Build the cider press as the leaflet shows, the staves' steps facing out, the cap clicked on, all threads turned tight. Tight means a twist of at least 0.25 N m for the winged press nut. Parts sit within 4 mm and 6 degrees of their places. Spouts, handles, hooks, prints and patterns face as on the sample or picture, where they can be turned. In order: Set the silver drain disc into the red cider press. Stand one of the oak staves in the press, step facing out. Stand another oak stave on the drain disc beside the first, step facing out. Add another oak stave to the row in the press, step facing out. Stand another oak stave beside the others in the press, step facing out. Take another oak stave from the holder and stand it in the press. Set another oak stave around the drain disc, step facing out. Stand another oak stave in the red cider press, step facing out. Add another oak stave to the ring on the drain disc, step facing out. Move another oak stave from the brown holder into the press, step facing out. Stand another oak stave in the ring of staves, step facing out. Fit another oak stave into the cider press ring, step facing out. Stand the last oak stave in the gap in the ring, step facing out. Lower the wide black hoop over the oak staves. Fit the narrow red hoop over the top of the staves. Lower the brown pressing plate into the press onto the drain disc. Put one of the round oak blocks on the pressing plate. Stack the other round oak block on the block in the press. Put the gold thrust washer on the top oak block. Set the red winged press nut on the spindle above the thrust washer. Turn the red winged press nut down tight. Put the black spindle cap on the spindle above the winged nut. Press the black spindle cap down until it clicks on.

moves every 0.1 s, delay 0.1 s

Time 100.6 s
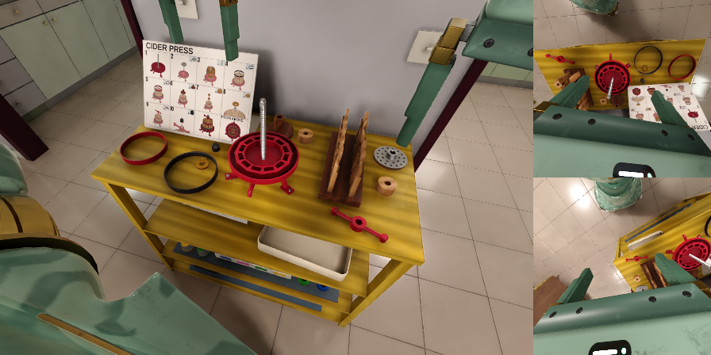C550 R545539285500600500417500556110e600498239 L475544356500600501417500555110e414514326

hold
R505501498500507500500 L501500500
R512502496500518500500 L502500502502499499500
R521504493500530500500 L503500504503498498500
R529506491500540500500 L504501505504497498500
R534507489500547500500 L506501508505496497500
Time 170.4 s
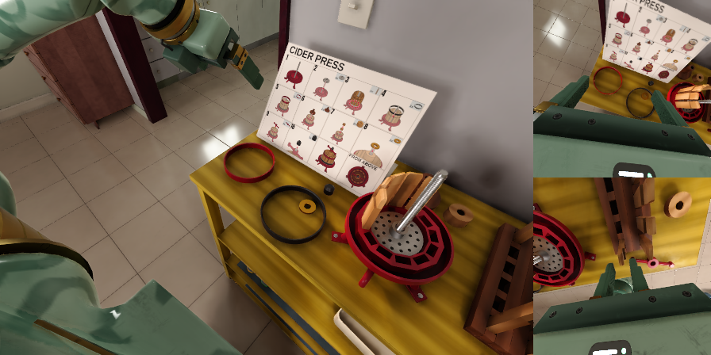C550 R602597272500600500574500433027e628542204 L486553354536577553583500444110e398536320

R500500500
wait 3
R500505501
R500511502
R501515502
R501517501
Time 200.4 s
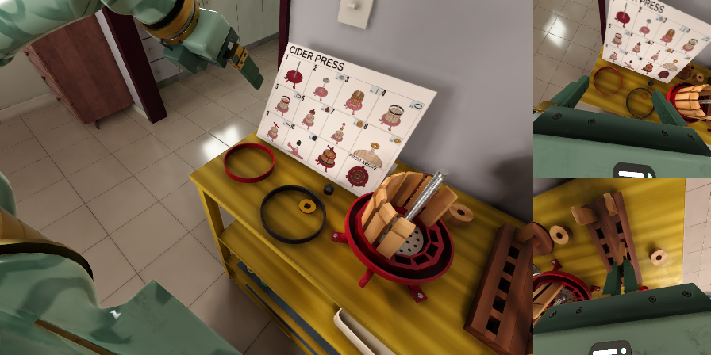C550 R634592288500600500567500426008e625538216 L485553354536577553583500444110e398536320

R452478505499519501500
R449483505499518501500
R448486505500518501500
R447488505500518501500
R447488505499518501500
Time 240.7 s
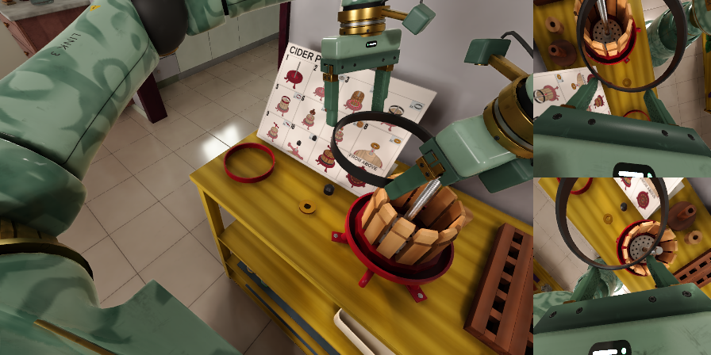C550 R556567303488595530593500536081e614525237 L542565339511595470407499464081e467525336

R543507489502495500500 L542509472497496499500
R535522491502496500500 L536524475498497499500
R520533497 L523534482498498498500
R506536501503499500500 L511537487
R498530504 L503531490
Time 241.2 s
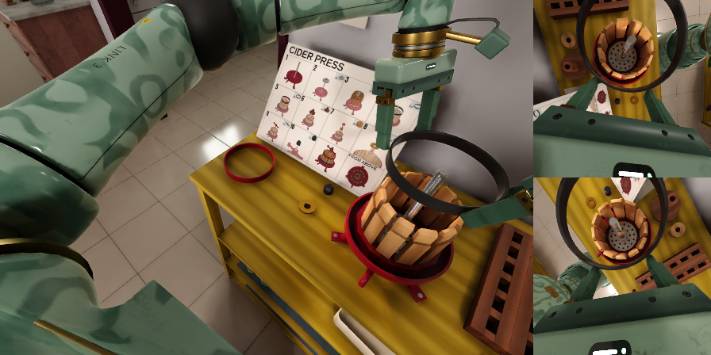C549 R577576296486595529590501544081e623533219 L559574330514595471410500456081e481532332

R496520505 L502521491
R497510505 L503511491
R497504504 L503506490
hold
hold
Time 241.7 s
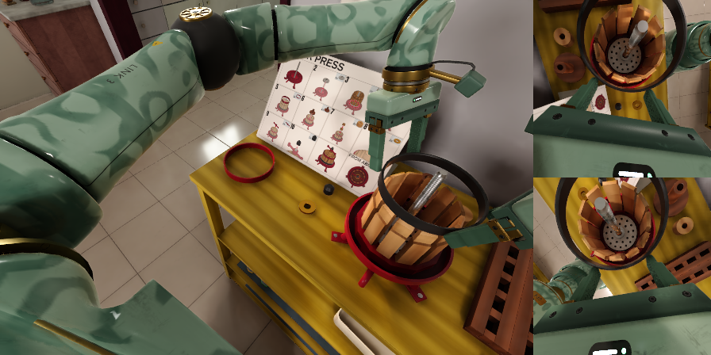C550 R578584295486595529590500544081e624536219 L560583330514595471410500456081e481536333

hold
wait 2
R497503505 L502505492
R496509504502500500500 L501512492497501498500
R497515504 L501518492
R497519504 L501521492
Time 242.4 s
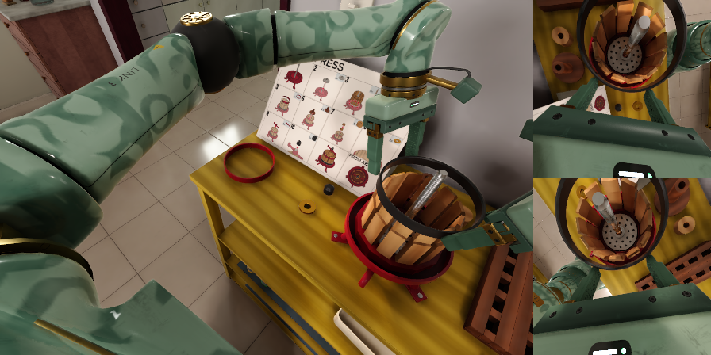C549 R577587295487595528590500544082e624537219 L560586330515595471410500456081e480537333

R497523504 L502524492
R498525504 L502527492e500522499
R498529504 L502531492
R497532504 L502534492
R497531504 L502532492
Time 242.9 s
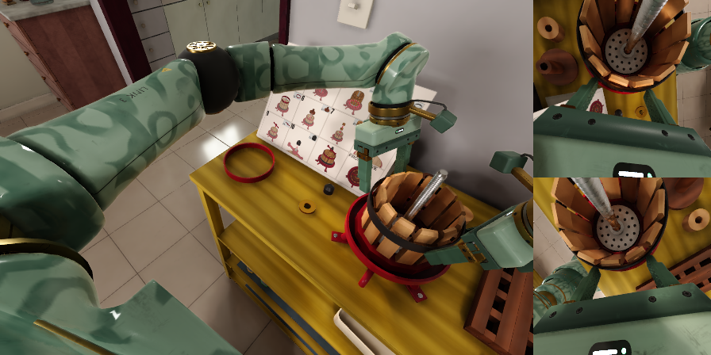C550 R577601295487595528590500544082e624544219 L559599330515594470410501456081e480546333

R498527504 L502528492
R498518504 L502519492
R498508505 L502511492
R497501505
hold
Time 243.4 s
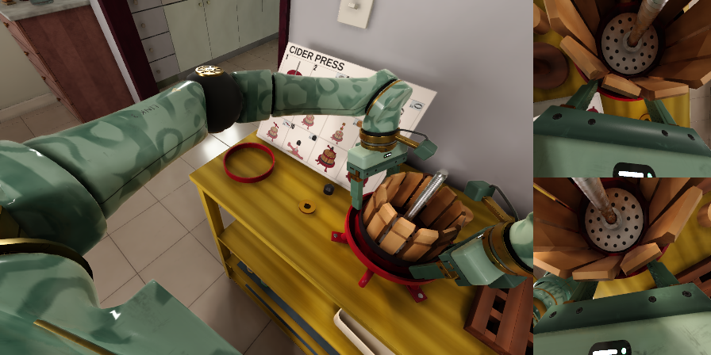C550 R577613295487595528590499544082e623551219 L559612329515594471410501456081e480553332

hold
R498498505503500501500
hold
hold
R499497501 L501499495
